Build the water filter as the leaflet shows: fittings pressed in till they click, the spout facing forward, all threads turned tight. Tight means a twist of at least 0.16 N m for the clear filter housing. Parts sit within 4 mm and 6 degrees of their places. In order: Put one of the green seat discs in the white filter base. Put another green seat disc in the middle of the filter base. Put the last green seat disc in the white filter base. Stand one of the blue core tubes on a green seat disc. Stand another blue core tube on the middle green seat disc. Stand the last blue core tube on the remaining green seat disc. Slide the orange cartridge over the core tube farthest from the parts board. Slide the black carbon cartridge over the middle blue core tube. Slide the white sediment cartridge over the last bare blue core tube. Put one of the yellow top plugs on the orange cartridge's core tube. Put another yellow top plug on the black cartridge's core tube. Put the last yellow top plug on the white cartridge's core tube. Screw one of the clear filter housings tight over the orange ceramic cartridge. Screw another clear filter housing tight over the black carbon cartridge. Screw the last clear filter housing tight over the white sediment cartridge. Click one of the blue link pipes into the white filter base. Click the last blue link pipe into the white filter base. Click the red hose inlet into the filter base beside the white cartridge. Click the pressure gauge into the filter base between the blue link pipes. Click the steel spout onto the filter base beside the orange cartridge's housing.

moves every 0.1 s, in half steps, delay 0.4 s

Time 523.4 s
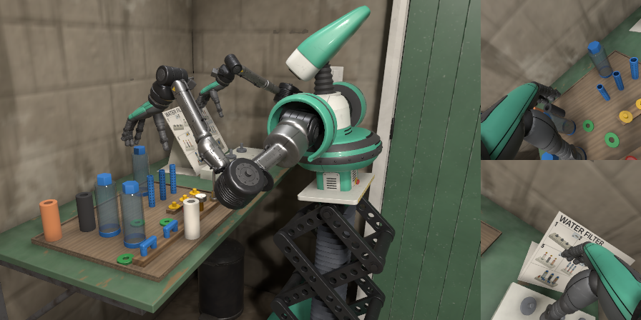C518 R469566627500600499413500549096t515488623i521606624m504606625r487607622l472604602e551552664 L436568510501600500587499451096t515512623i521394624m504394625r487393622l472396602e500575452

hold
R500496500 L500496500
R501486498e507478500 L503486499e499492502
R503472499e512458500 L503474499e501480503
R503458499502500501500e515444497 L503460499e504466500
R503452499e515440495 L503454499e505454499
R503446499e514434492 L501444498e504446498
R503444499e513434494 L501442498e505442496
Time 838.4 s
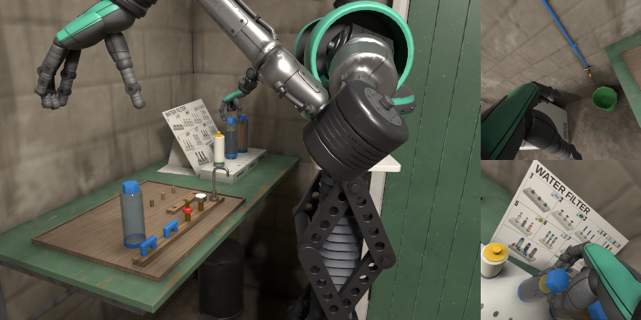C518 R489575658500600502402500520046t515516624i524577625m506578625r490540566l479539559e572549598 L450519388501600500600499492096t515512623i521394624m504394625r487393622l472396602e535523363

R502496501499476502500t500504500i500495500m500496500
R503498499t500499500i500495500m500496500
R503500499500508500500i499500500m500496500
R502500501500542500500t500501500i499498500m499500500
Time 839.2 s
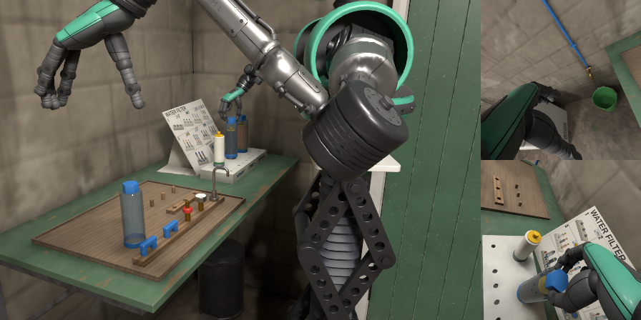C518 R489574658499600502405500467036t515520624i524571626m506570625r490540566l479539559e564539605 L450519388501600500600499492096t515512623i521394624m504394625r487393622l472396602e535523363

R500498500499604502500i498487497m499487496r500500497l500500498
R500498500499604502500l500500498
R500498500500604500500r500500497l500500498
R500498500501604498500t502520495r500500497l501501498
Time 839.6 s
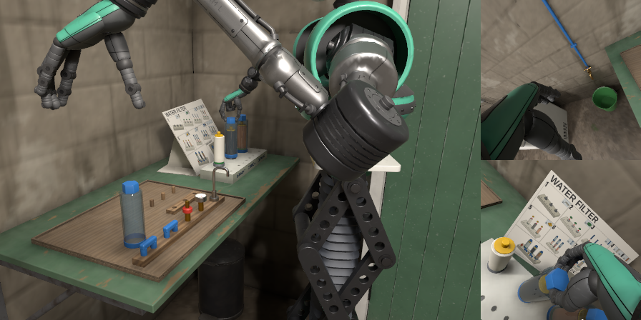C518 R489575658499600501405499530032t515524624i524570626m507572625r491540563l479539557e572548599 L450519388501600500600499492096t515512623i521394624m504394625r487393622l472396602e535523363

R500498500501604498500
R501500498500606500500r499501498l500501498
R501498498500598500500t501516496i499491497m500491497
R501498498501560498500t500505499i500497499m500497499r500500501l500499500
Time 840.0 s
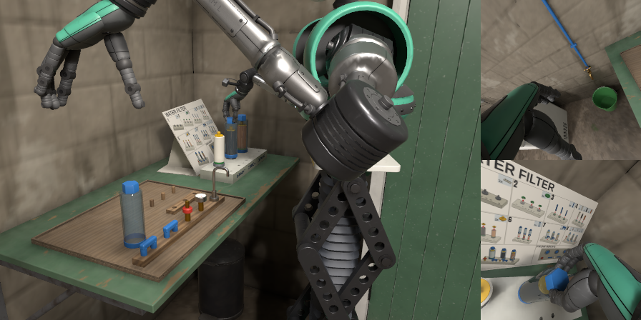C518 R489575658498600501459498591032t515523624i524569626m506571625r491540560l479540554e569556592 L450519388501600500600499492096t515512623i521394624m504394625r487393622l472396602e535523363

Rt500499500i500501500m500501500l500499501e484490507
Ri500501500m500501500
R503498499498492499500t501498500i500502500m500502500
R502500501498458499500t500498500i500502500m500502500
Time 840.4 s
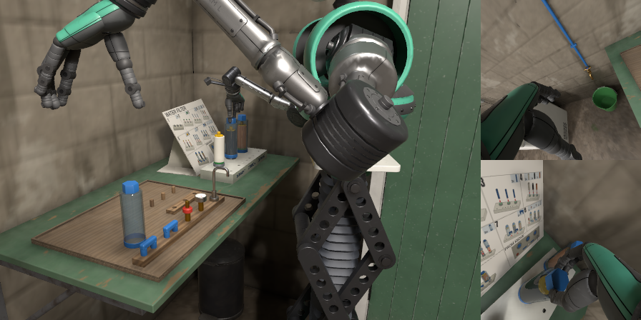C518 R490575659498600503521498598033t515523624i524570625m506571625r490541558l479541552e556556592 L449519388501600500600499492096t515512623i521394624m504394625r487393622l472396602e535523363

R500500500500420500500t500494500i499507500m500505500r500500501l501500501
R503500499500400500500t500495500m500504500r500500503l500500503
R503498499499394502500t500497500i500504500m500502500r500500504l500500503
R502498501499394502500r500500504l500500503
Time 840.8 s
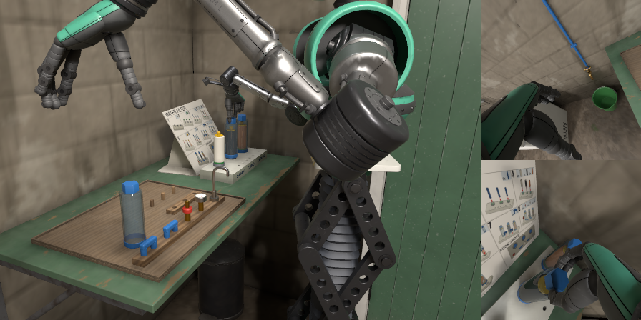C518 R490575659499600502511498599037t515521624i524573626m506574625r491540559l478540553e559555593 L450519388501600500600499492096t515512623i521394624m504394625r487393622l472396602e535523363

R502498501499394502500i500499500r499500503
R501498503501396503500i500499500l500500502
R501498503501396503500r500500502
R501500503499396502500
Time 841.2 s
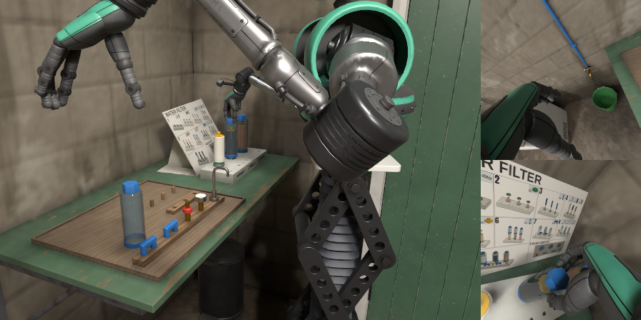C518 R489575658499600501441499581046t515516624i524578626m506577625r491540563l478540557e572554593 L450519388501600500600499492096t515512623i521394624m504394625r487393622l472396602e535523363

R501498503499394502500t500503500i500497500m500497500r500500501l501499501
R497498501499394502500t500505500i500494500m500495500
R498498499499402502500m500495500
R501496503499438502500t500504500i500494500m500495500
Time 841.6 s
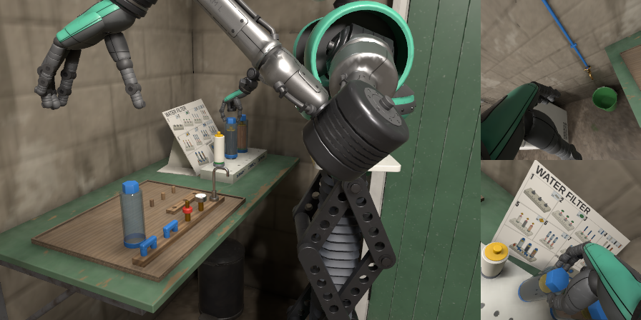C518 R489575658500600501402500519046t515516624i524577626m506577625r490540566l478540558e573547599 L450519388501600500600499492096t515512623i521394624m504394625r487393622l472396602e535523363

R502496504499476502500t500504500i500494500m500495500
Ri500499500m500499500
R503498499500508500500i500496499m500498499
R503500499500542500500t501510498i499492498m500494498r500501498l500501499
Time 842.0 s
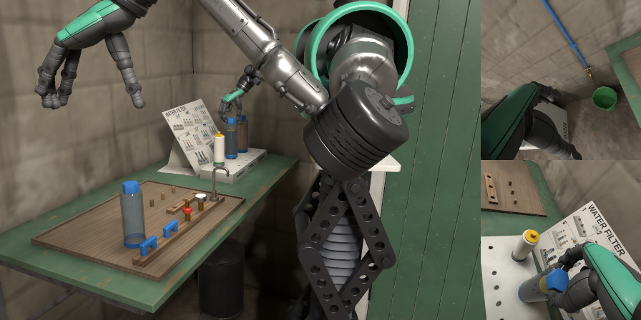C518 R490575659500600501410500457036t515521624i524572626m506572626r490540566l479539559e561535607 L449519388501600500600499492096t515512623i521394624m504394625r487393622l472396602e535523363

R503500499500580500500t502518495i499488497m500489496r500500497l500500497
R504498500500602500500t503521494i498488497m499489496l501500497e567566456
R504498500500606500500t503521495i498487497m499487496r500500497l501500497
R503498499502606501500t503520495r500500497
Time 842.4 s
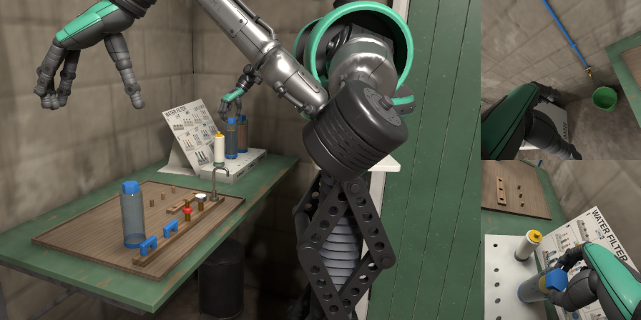C518 R489575658500600500406500465034t514522624i524570626m506571626r490540566l479539559e564537606 L450519388501600500600499492096t515512623i521394624m504394625r487393622l472396602e535523363

R500498500502606501500l500500498
R500498500502606501500i498486497r500500497l500500498
R501498498500606500500
R500498500500606500500r500501497l500501498
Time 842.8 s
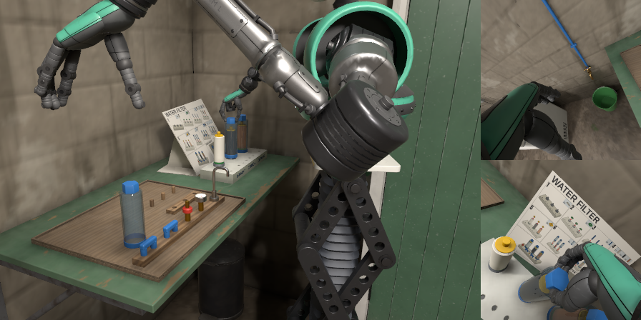C518 R489575658499600500404499528032t515524624i524571626m506571625r490540562l479539556e573546600 L450519388501600500600499492096t515512623i521394624m504394625r487393622l472396602e535523363

R500498500500606500500
R500498500500606500500
R498498499501598498500t501521494m500489496r500501498l500501499
R498498499501562498500
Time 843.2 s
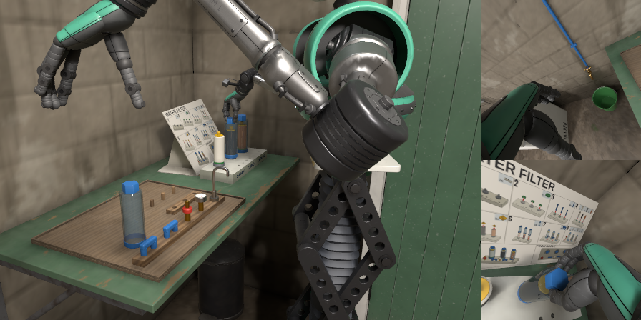C518 R489575658498600501450498586032t516524624i524571626m506571626r490540559l479539554e574553595 L450519388501600500600499492096t515512623i521394624m504394625r487393622l472396602e535523363

R500498500501524498500
Ri499488497r499501499l500501499
R501498498500500500500
R501498498
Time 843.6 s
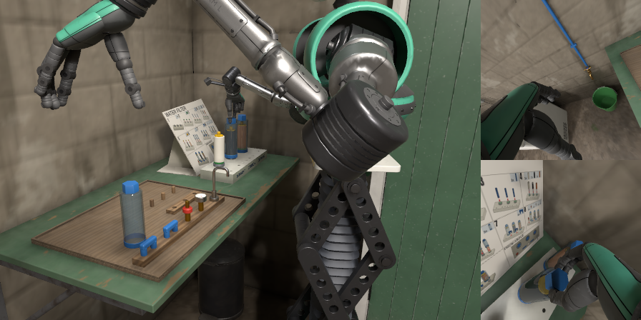C518 R490575659498600502522498598032t515523624i523570626m506570625r490541557l478541552e558554594 L449519388501600500600499492096t515512623i521394624m504394625r487393622l472396602e535523363

Rt502516496i499491498m499492497r500501500
R499498497500498500500t501506499i500497499m500497499r501500500
R499498497500496500500t500499500i500501500m500501500
R499498497500496500500t500499500i500501500m500501500r500499500
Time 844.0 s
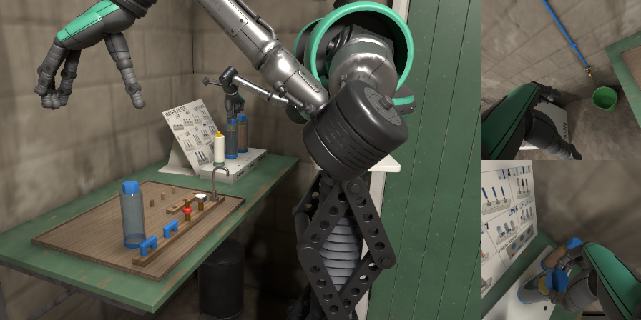C518 R490575659498600502524498597032t514523624i524569626m507570625r490542556l478542551e557554594 L450518388501600500600499492096t515512623i521394624m504394625r487393622l472396602e535523363

R499500497500490500500t500498500i500501500m500501500
R500500500498458499500t500497500i500502500m500502500
R500500500498424499500t500494500i499506500m500505500r500500502l500499501
R503498499500404500500t500495500i499507499m500505499r500499504l501498503
R503498499501400503500t500497500i500504499r500501505l501498506
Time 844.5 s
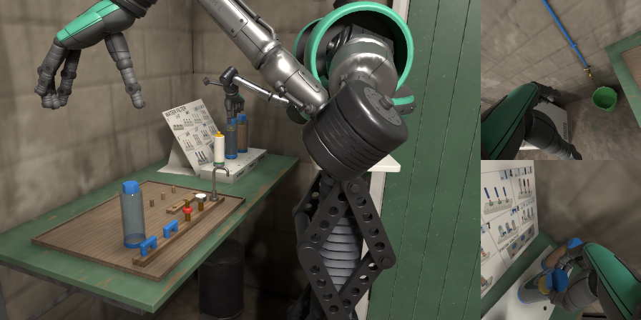C518 R490575659498600502521498598036t515521624i524572626m506572626r490542556l478542551e558554594 L450519388501600500600499492096t515512623i521394624m504394625r487393622l472396602e535523363

R503498502501398503500r500499506l500500504
R502500501499398502500i500499500l500499503
R502500501500400500500i500499500r500498503l500500502
R501498503501400503500r500500502
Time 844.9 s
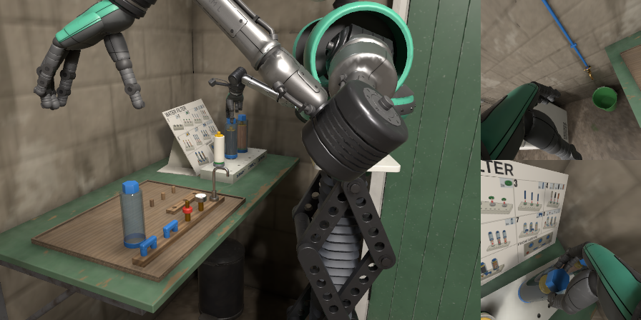C518 R489575658499600501467499595046t515516624i523578626m506577625r490541559l478540553e571554594 L450519388501600500600499492096t515512623i521394624m504394625r487393622l472396602e535523363

R501498503499400502500r500500502l500500502
R499498502499398502500t501503500i500498500m500498500l501499502
R499498502499398502500t501505500i500495500m500496500
R497498501499406502500
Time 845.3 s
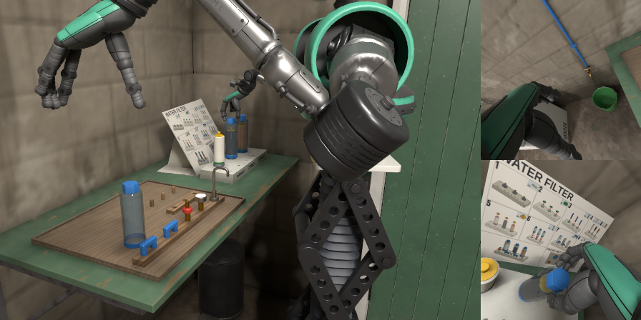C518 R489575657500600501413500549047t514516624i524578625m506578625r490540564l478540557e576549598 L450519388501600500600499492096t515512623i521394624m504394625r487393622l472396602e535523363

R499498502499440502500t500504500i500495500m500496500
R503498502t500504500i500496500m500496500
R504498500500496500500t500499500i500496500m500496500
R503498499500506500500i500501500m500496500
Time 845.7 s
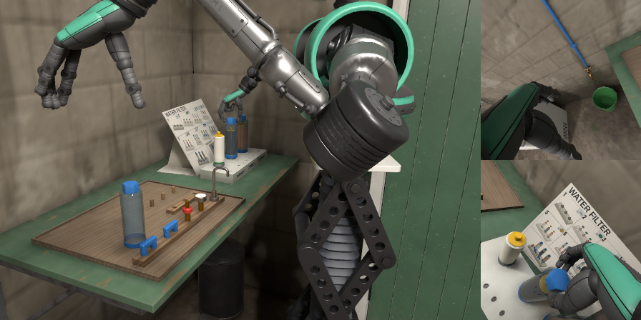C518 R489575658500600500402500479041t515519624i524575625m506575625r490540566l479539559e566538606 L450518388501600500600499492096t515512623i521394624m504394625r487393622l472396602e535523363

R502500501500540500500t500503500i500498500m500499500
R502502501500578500500t501513498i499494499m500496499r500501498l500501498
R504500500500598500500t501521495i499490498m500492497r500500497l500500497
R503498499500602500500t502521494i499490497m499489496
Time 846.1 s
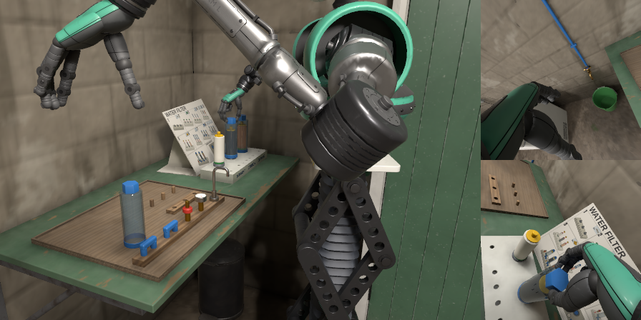C518 R490575658499600500408500462036t515521624i524572626m506571625r490540566l479539559e564536607 L449519388501600500600499492096t515512623i521394624m504394625r487393622l472396602e535523363

R501498498500602500500t503520494i499488497m499487496r500500497l501500498
R499498497500602500500t503519495r500500497l501501498
R498498499500602500500l501501498
R498498499500602500500r500500497l500500498
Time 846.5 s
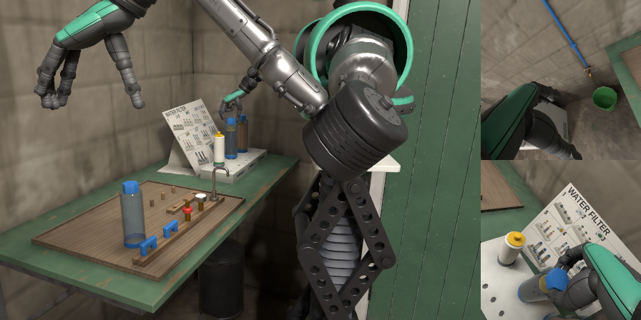C518 R489575658499600500401499515032t514524624i524571625m507572625r490540564l479539557e575545600 L450519388501600500600499492096t515512623i521394624m504394625r487393622l472396602e535523363

R498498499501602498500l500500498
R498498499501602498500
R498498499501602498500t502520494r499501498l500501498
R498498499501596498500t501516496i499492498m500491497
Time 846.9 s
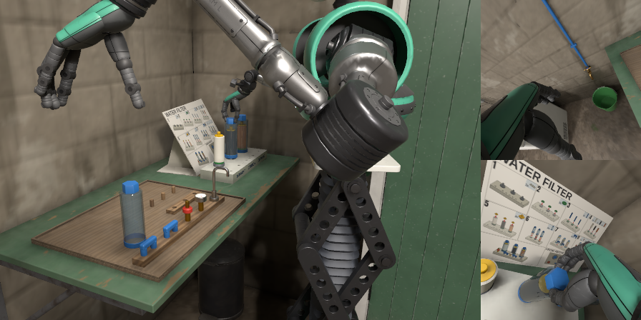C518 R489576658498600500436499577031t515524624i524570625m506571625r491540561l479540555e576551596 L450519388501600500600499492096t515512623i521394624m504394625r487393622l472396602e535523363

R498498499501560498500t500505499i500497499m500497499r500500499l501500500
Rt501500500i500501500m500501500r501499501l500499501
Rt501499500i500502500m500501500
R500496500498492499500t501499500i500502500m500502500r500500501
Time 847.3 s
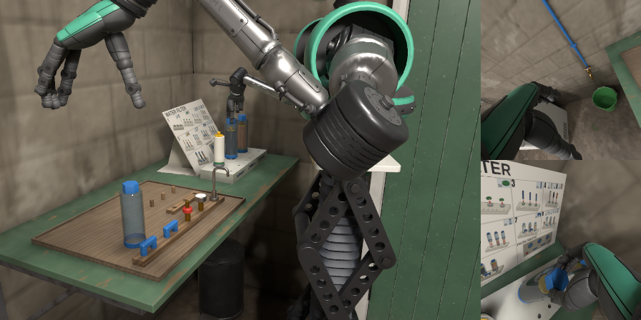C518 R490576658498600502504498600032t515524624i524570625m506571625r490541558l479540552e562552596 L450519388501600500600499492096t515512623i521394624m504394625r487393622l472396602e535523363

R502498501498458499500t501498500i500503500m500502500
R502500501500420500500t501494500i500505500m500505500r500500501l500500501
R503500499500400500500r500500502l500500503
R503498499500396500500t500496500m500502500
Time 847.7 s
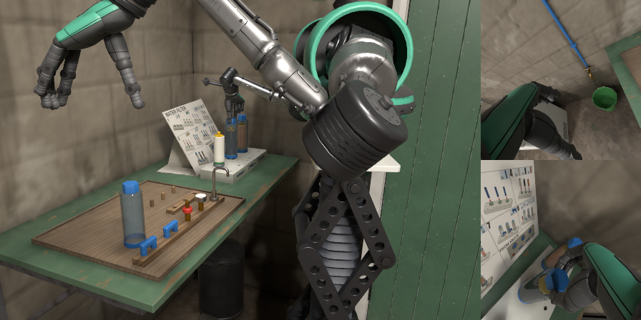C518 R490576659498600502522498598035t514522624i524572625m506573625r491540559l479540553e560552596 L450519388501600500600499492096t515512623i521394624m504394625r487393622l472396602e535523363

R503498499500394500500t500499500i499501500r499501504
R502500501499394502500r499500504l500500502
R501500503499394502500r500500504
R501500503501396503500r500500502l500500502
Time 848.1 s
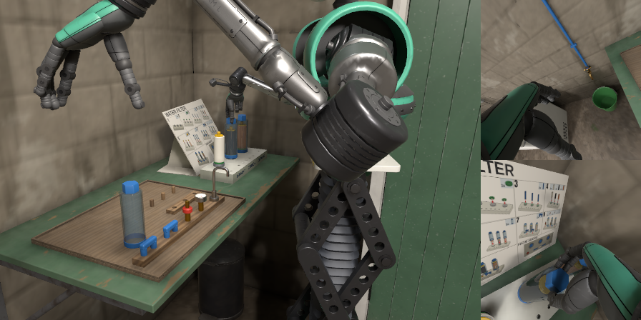C518 R489575658499600501466499594045t515517624i524576625m506578625r491540560l478539555e573551596 L450519388501600500600499492096t515512623i521394624m504394625r487393622l472396602e535523363

R499500502501396503500r500500502
R500500500499396502500t500503500i500498500m500497500l501500502
R498500499497394501500t500505500i500496500m500495500
R498498499499400502500i500496500m500495500
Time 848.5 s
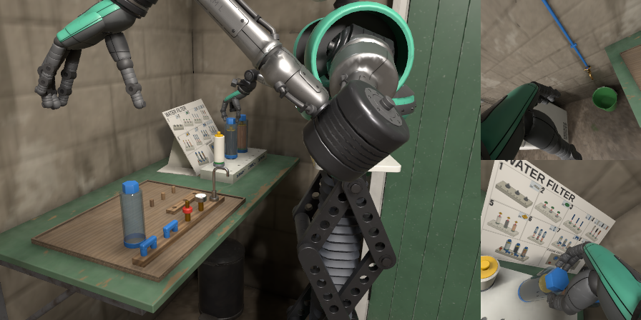C518 R489575658500600500411500545046t515516624i523577625m506577625r490540565l478539557e577546599 L450519388501600500600499492096t515512623i521394624m504394625r487393622l472396602e535523363

R501496503499436502500t500504500i500496500m500495500
Rt500504500i500496500m500495500
Ri500496500m500499500
R503498499500508500500t500499500i500501500m500499499
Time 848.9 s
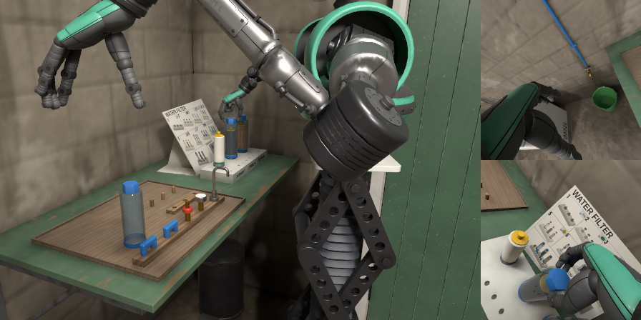C518 R489576658500600500404500472040t515519624i523574625m506574625r490540566l479539559e565535607 L450518388501600500600499492096t515512623i521394624m504394625r487393622l472396602e535523363

R502500501500542500500t500507498i500497499m500495498r500500499l500500499
R503502502500580500500t501515497i499493499m500490497r500500497l500500497
R506500501500602500500t502522495i499490498m500488497
R504498500500606500500t503520495m500488496r500500497e561550459
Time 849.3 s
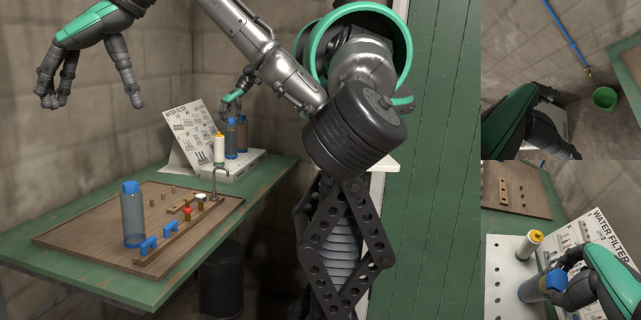C518 R490575658500600500411500455035t515522624i524571625m506572626r490540566l479539559e563533608 L449519388501600500600499492096t515512623i521394624m504394625r487393622l472396602e535523363

R501498498502606501500i499489497m499487496r500500497l501501498
R499498497502606501500l501501498
R499498497500606500500r500500497l501501498
R498498499500606500500m500487496r500500497l500500498
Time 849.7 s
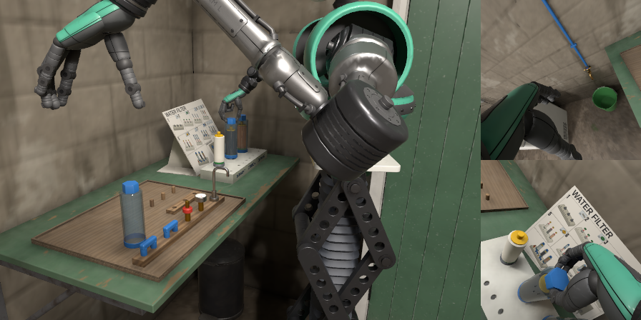C518 R489576658500600500400500509032t515525624i524571625m506572626r490540564l479539557e576543602 L450519388501600500600499492096t515512623i521394624m504394625r487393622l472396602e535523363

R498498499500606500500
R498498499500606500500m500488496r500501497l500500498
R498498499501606498500
R498498499501598498500
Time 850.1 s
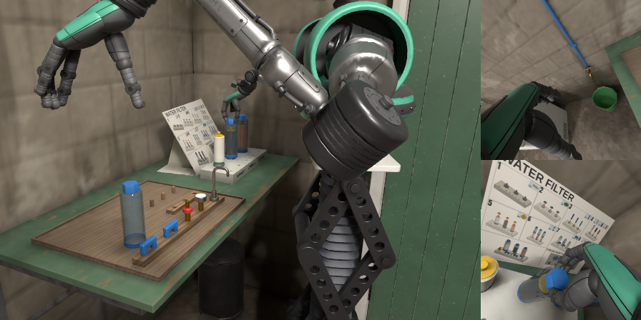C518 R489576658499600500434499575031t515524624i524570625m506571625r490540560l479541554e577548597 L450519388501600500600499492096t515512623i521394624m504394625r487393622l472396602e535523363

R498498499501564498500i499490498r500501499l500501499
R498496499501526498500
hold
Rt502520495r499501499
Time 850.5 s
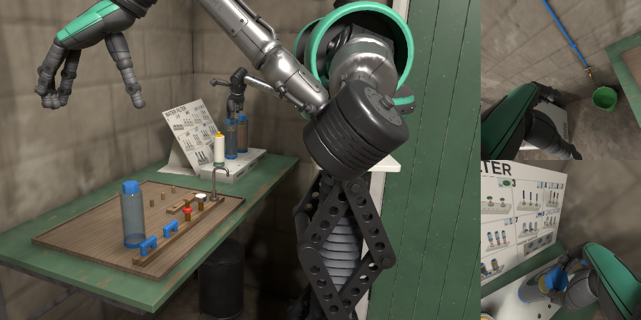C518 R490576658498600501504499600031t515524624i524570625m506571625r490541557l479541552e564550598 L450519388501600500600499492096t515512623i521394624m504394625r487393622l472396602e535523363

Rt502515496i499493498m500491497
R498498499500498500500t501505499i500498499m500497499r500501500
R498498499500496500500t500499500i500501500m500501500r501499500
Rt500499500i500501500m500501500
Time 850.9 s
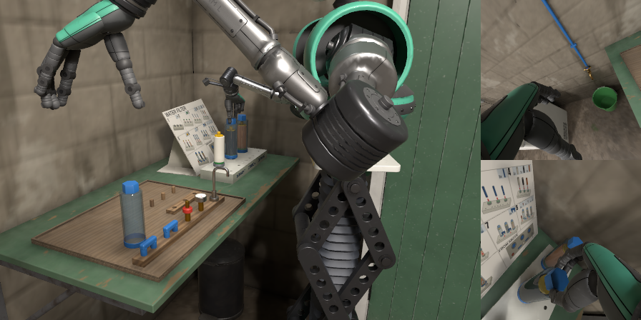C518 R490576659498600502523498597031t515524624i524570625m506570625r490541557l478541551e561550598 L450519388501600500600499492096t515512623i521394624m504394625r487393622l472396602e535523363

R498498499500492500500t500498500i500502500m500502500
R498500499500456500500t500498500i500502500m500502500
R500502500500418500500t500495500i500505500m500505500r500500502l500499501e572496500
R504502500500398500500i500505500r499500504
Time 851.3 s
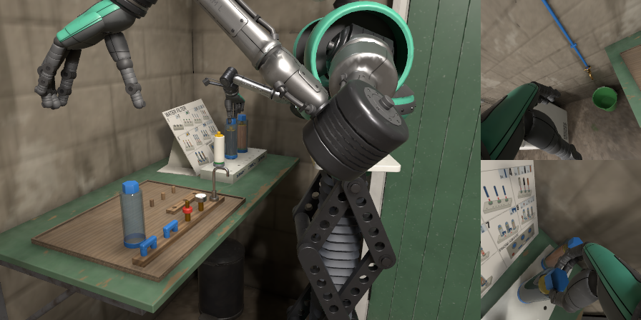C518 R490576659498600502522498598034t515522624i524571625m506572626r491542557l478542551e561550598 L450519388501600500600499492096t515512623i521394624m504394625r487393622l472396602e535523363

R504498500500394500500r499499503l500498505
R503498499500392500500i500501500r499499506l500499504
R502498501499392502500
R501500503499392502500r500500504l501500502
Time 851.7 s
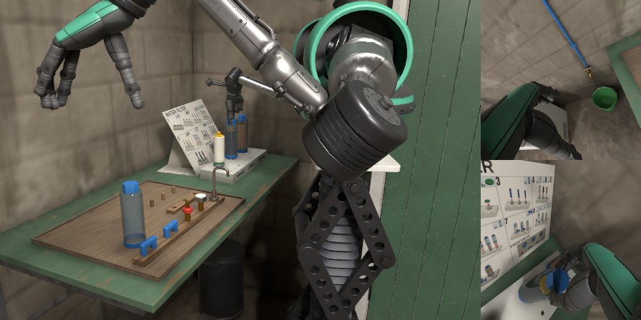C518 R489576658499600501483499598042t514519624i524575625m506576626r491541557l478541552e572549598 L449519388501600500600499492096t515512623i521394624m504394625r487393622l472396602e535523363

R501500503499394502500
R499498502499394502500r500500502l500500502
R500498500499394502500t501503500i500498500m500496499l500500503
R498500499499398502500t501505500i500495500m500494499
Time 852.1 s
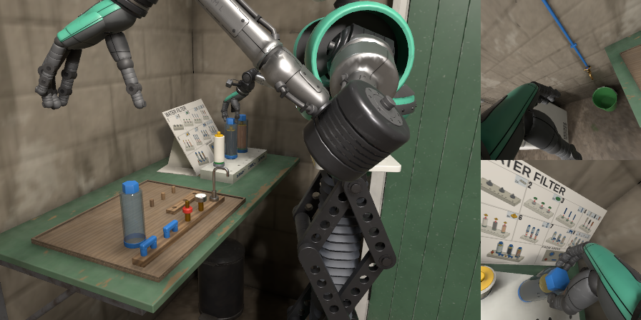C518 R489576657500600500419500558046t514517624i524577625m506578626r490540564l478540556e579545599 L450519388501600500600499492096t515512623i521394624m504394625r487393622l472396602e535523363

R497500498499406502500
R500496500499432502500t500504500i500496500m500496500
R502494504499468502500t500499500i500496500m500496500
R503498502i500496500m500496500
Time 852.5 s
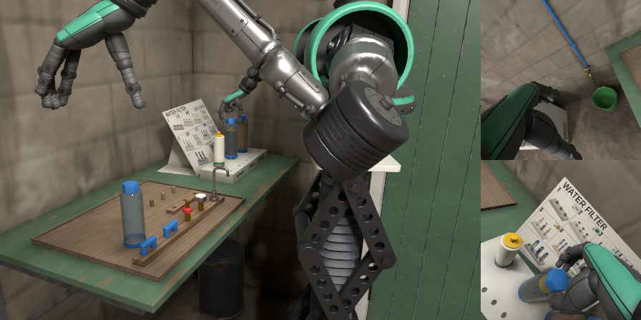C518 R489576658500600500401500487043t515518624i524576625m506576625r490540566l478539559e570536606 L450519388501600500600499492096t515512623i521394624m504394625r487393622l472396602e535523363

Ri499500500m500499500
R503500502500520500500t500509499i499497499m500497499r500501499l501500499
R503502502500552500500t501517497i499493499m500493498r500500497l501500497
R505500503500574500500t502522495i499490498m500490497
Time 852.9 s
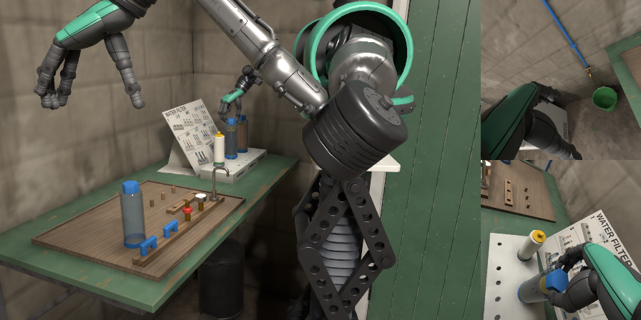C518 R489575658499600500414500450036t515520624i524571625m506571625r490540566l478539560e561530609 L449519388501600500600499492096t515512623i521394624m504394625r487393622l472396602e535523363

R505498503500590500500i499490498r500500497
R503500502500602500500t502519495i499488497m499488496r500500497l500500498
R502500501500608500500m499487496l501500498e550540467
R502498501500608500500i498487497r500500497l501500498
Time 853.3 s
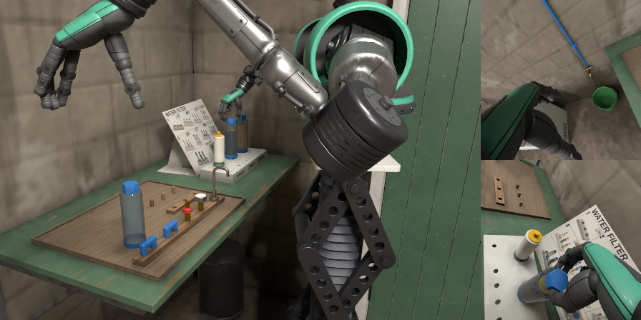C518 R489576658499600500404500471033t515523624i524571625m506571625r490540564l479540558e570535607 L449519388501600500600499492096t515512623i521394624m504394625r487393622l472396602e535523363

R501500498500608500500t501519495r500500497l500501498
R501500498501608498500
R500500500501608498500m500488496r500501497l500500498
R500500500501610498500l500501498
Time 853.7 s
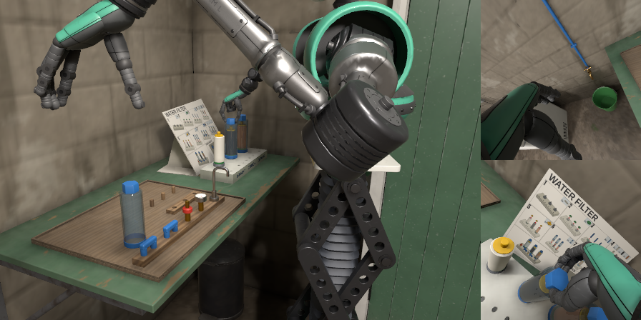C518 R489576657499600499409499541032t516524624i524571625m506571625r490540561l479540555e580543600 L449519388501600500600499492096t515512623i521394624m504394625r487393622l472396602e535523363

R499500497500610500500
R498500499500604500500t500516496i499491498m499491497r500501499e421494512
R500498500501566498500t500506499i500496499m500496499r500500501l500499500
Rt501500500i500501500m500501500l500499501
